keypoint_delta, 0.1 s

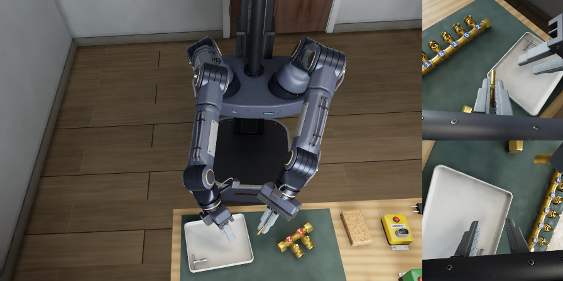R 3 1052 407, 34 86 -38, 48 -50 -72, 38. L 108 993 401, -43 76 -49, -72 4 69, 6. Camera 1941, -4 81 58, 100 4 0

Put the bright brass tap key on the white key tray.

R445487502500500501500500501 L448530508506492481501493491
